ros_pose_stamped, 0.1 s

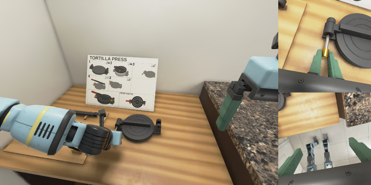R 393 -177 1131, 2 -1 -100, -2 -100 0, 110. L 552 179 830, 64 1 -77, 1 -100 0, 15. Base. Head 8 34. Camera 207 13 1313, 82 12 -56, 15 -99 0
right_pose: {position: {x: 0.3932, y: -0.1768, z: 1.1306}, orientation: {x: 1.000, y: -0.011, z: 0.008, w: 0.003}}
right_gripper: {position: 0.1100}
left_pose: {position: {x: 0.5516, y: 0.1788, z: 0.8299}, orientation: {x: -0.940, y: -0.005, z: -0.342, w: 0.001}}
left_gripper: {position: 0.0146}
base: {forward: 0.0000, left: 0.0000, turn_left: 0.000}
head: {pan: 0.148, tilt: 0.600}

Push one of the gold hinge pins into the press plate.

right_pose: {position: {x: 0.3934, y: -0.1769, z: 1.1308}, orientation: {x: 1.000, y: -0.011, z: 0.008, w: 0.002}}
left_pose: {position: {x: 0.5570, y: 0.1788, z: 0.8306}, orientation: {x: -0.939, y: -0.005, z: -0.343, w: 0.001}}
left_gripper: {position: 0.0000}
